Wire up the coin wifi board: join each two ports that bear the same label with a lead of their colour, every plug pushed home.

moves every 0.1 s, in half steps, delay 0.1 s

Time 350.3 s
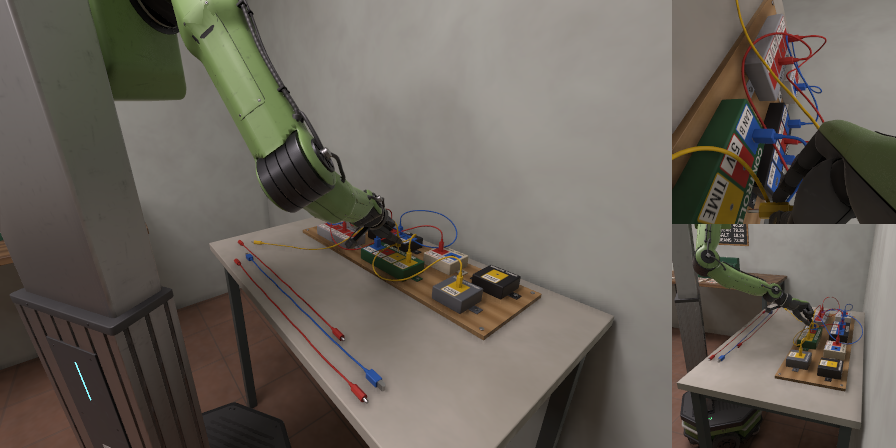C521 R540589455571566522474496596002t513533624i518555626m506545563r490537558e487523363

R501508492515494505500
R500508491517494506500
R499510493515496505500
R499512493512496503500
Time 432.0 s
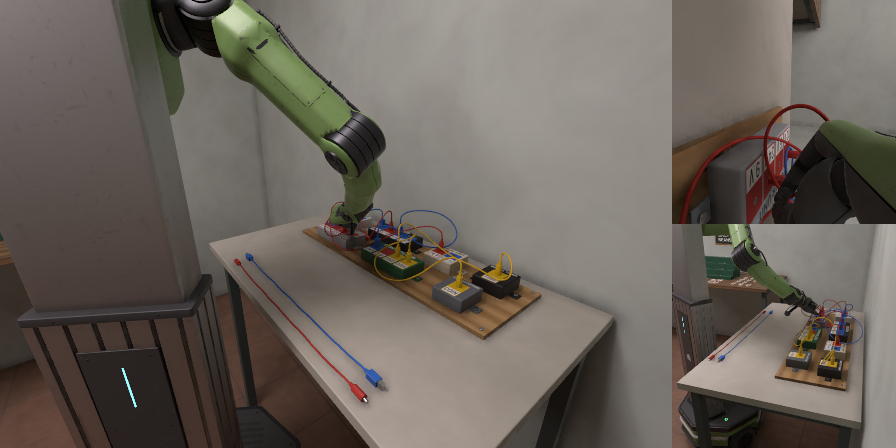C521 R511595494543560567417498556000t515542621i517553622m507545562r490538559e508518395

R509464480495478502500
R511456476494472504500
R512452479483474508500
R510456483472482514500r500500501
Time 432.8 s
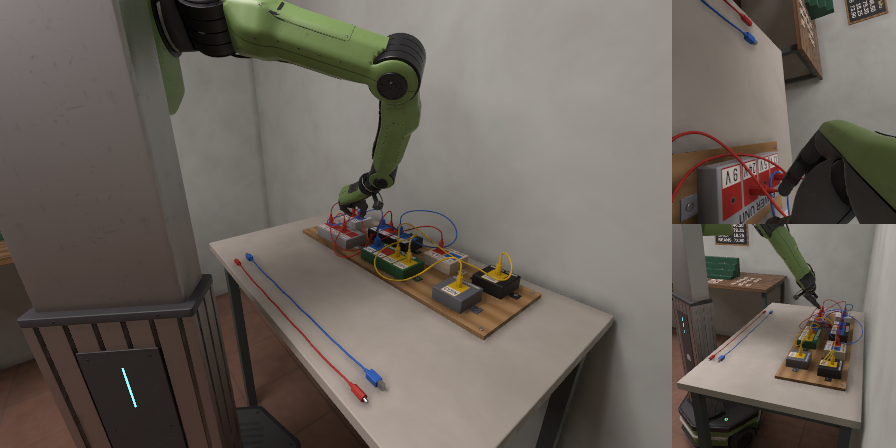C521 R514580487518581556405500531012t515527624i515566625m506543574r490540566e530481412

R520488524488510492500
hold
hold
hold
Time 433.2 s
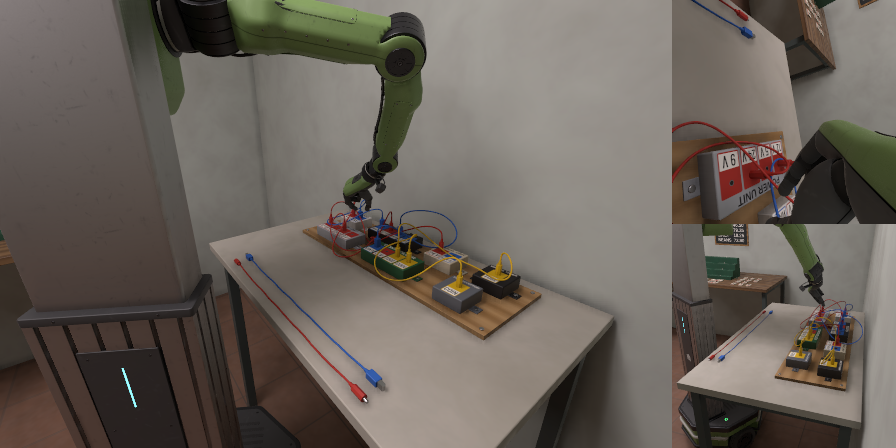C521 R518578491524584548407506535012t515527624i515566625m506543574r490540566e531477417

hold
B501500501
B510500506
B524500516
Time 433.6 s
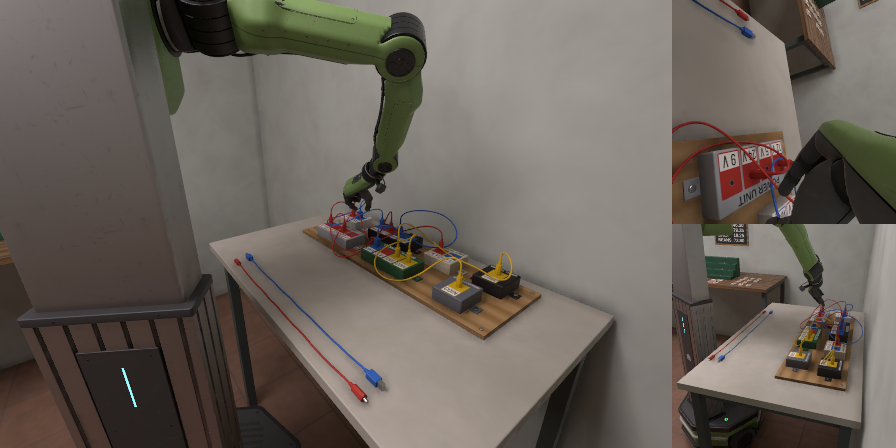C521 R518578491524584549407506535012t515527624i515566625m506543574r490540566e530477419

B535501524
B536501526
B526501518
hold
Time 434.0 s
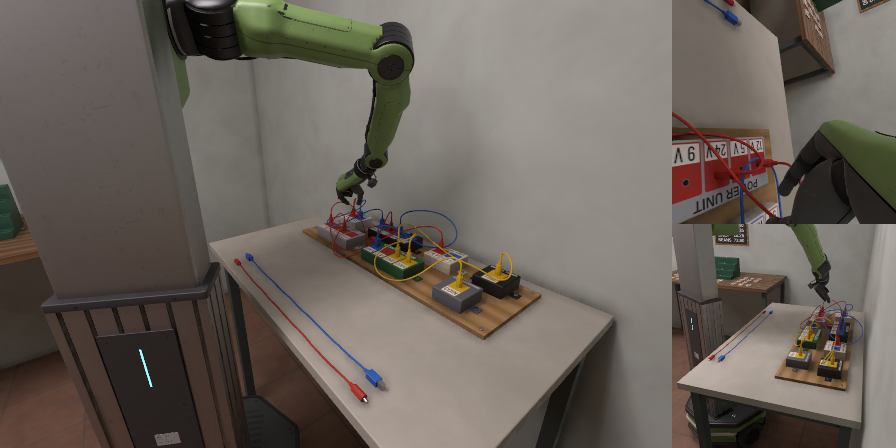C521 R510578513521584550405506529012t515527624i515566625m506543574r490540566e527477441

hold
hold
hold
hold
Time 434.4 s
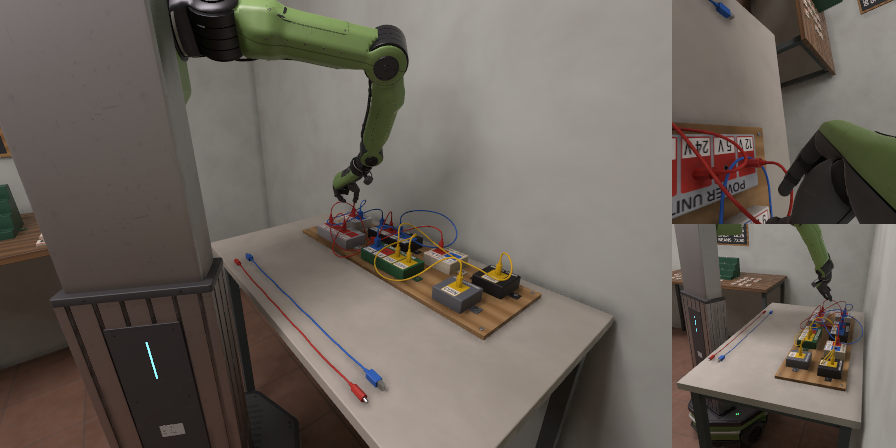C521 R510577512520584551404506529012t515527624i515566625m506543574r490540566e527477440

hold
hold
hold
hold
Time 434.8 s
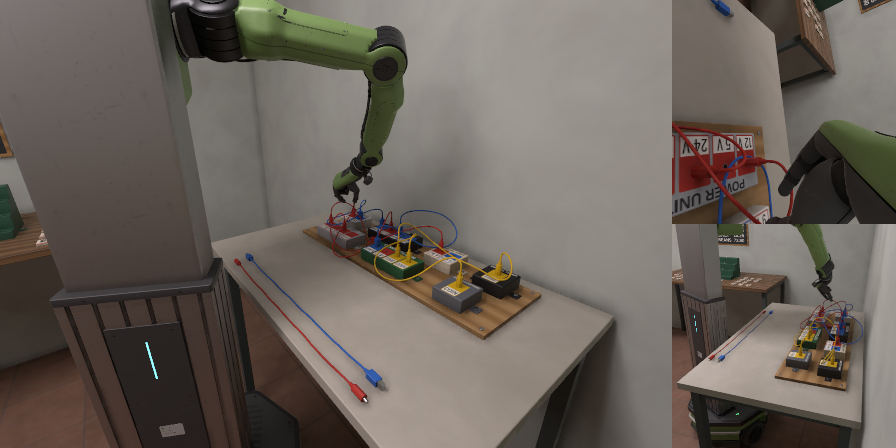C521 R509578514520584550404506529012t515527624i515566625m506543574r490540566e527477440

hold
R493492530498526504500
R487480553499552508500
R491472558501566513500
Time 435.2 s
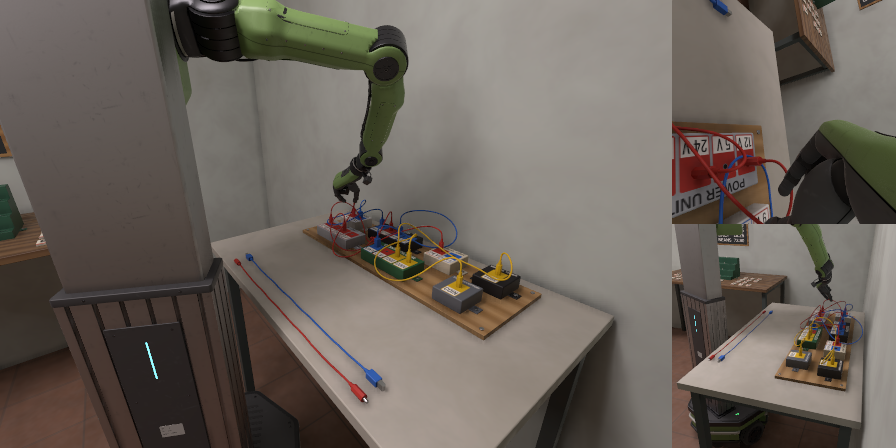C521 R509577515523584548407505535012t515527624i515566625m506543574r490540566e527478440

R501474551503570517500
R512478541505574518500
R522484534507574519500
R530492525509572519500
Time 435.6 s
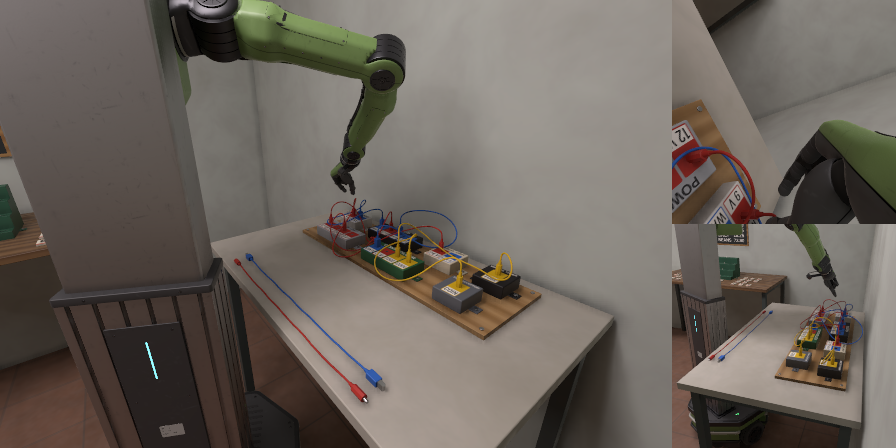C521 R510571526535588532441494581012t515527624i515566625m506543574r490540566e526484438

R536498517510572522500
R541504507511572520500
R541508501509572519500
R538514498511572520500
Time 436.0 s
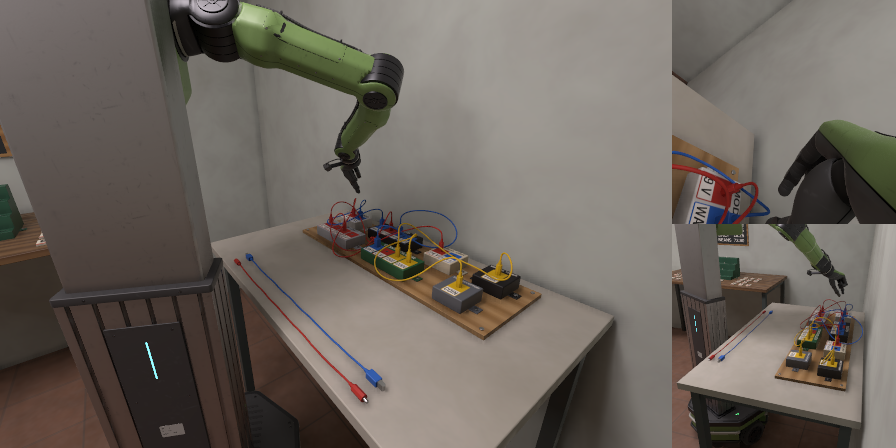C521 R517571529535591521485484598012t515527624i515566625m506543574r490540566e523492435

R537516495511572518500
R535516492510572518500
R533516491510572518500
R528514491510572516500
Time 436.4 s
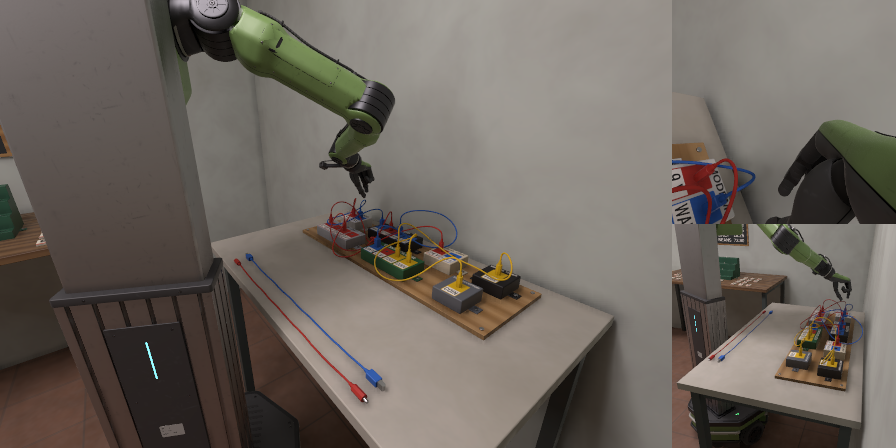C521 R525575527530595510539478589012t515527624i515566625m506543574r490540566e518505433

R524510491510572516500
R521504492511572514500
R519500493512574512500
R515494496512574512500
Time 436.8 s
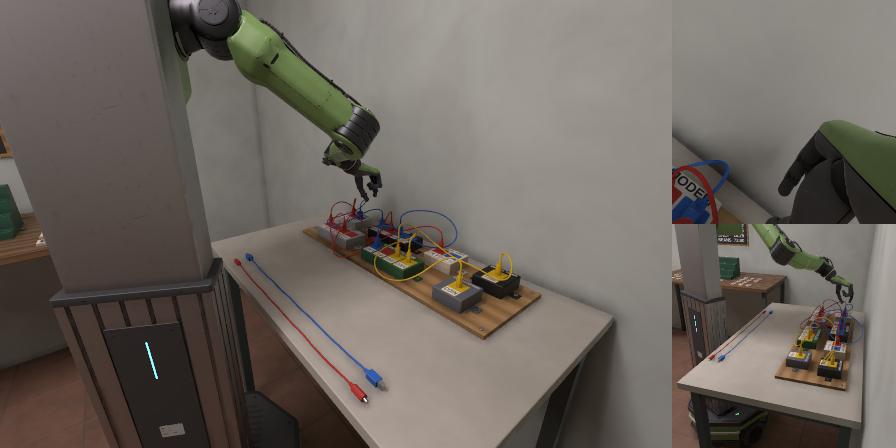C521 R530578524520598504585480549012t515527624i515566625m506543574r490540566e508518439

R512488499513574510500
R511482500512574508500
R511480500513574506500
R509482500514572504500
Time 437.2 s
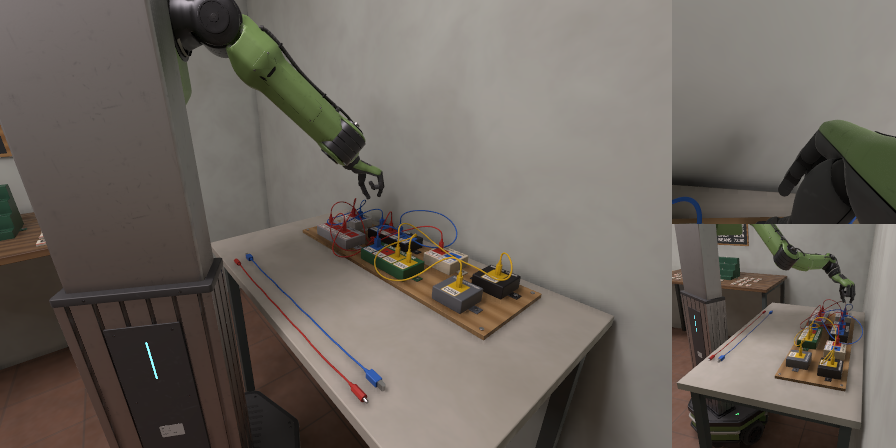C521 R532576524515599504599484502012t515527624i515566625m506543574r490540566e503522448

R507488494512574503500
R503498488511574500500
R498514481509574500500
R488536468503574497500
